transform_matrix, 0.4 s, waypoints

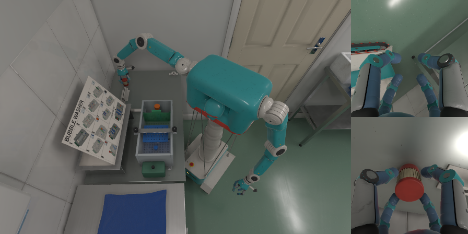R 168 -799 849, 2 1 -100, 98 20 2, 52, tips 0 -32 123, 33 0 123, 0 33 123, -33 0 123. L 175 372 413, 45 -15 -88, 57 80 16, 40, tips 0 27 123, 26 0 123, 0 -26 123, -26 0 123. Base. Camera 754 269 1883, -44 -39 -81, -65 76 -1
right matrix: -0.202 0.979 0.023 0.168 0.979 0.202 0.007 -0.799 0.003 0.024 -1.000 0.849; gripper: 0.052; thumb: 0.000 -0.032 0.123; index: 0.033 0.000 0.123; middle: 0.000 0.033 0.123; ring: -0.033 0.000 0.123
left matrix: -0.683 0.571 0.455 0.175 0.576 0.805 -0.146 0.372 -0.449 0.162 -0.879 0.413; gripper: 0.040; thumb: 0.000 0.027 0.123; index: 0.026 0.000 0.123; middle: 0.000 -0.026 0.123; ring: -0.026 0.000 0.123
base: 0.000 0.000 0.000

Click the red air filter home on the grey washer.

right matrix: -0.201 0.979 0.024 0.168 0.980 0.201 0.007 -0.800 0.002 0.025 -1.000 0.851; gripper: 0.022; thumb: 0.000 -0.020 0.123; index: 0.019 0.000 0.122; middle: 0.000 0.019 0.122; ring: -0.021 0.000 0.122
left gripper: 0.039; index: 0.027 0.000 0.123; middle: 0.000 -0.027 0.123; ring: -0.027 0.000 0.123
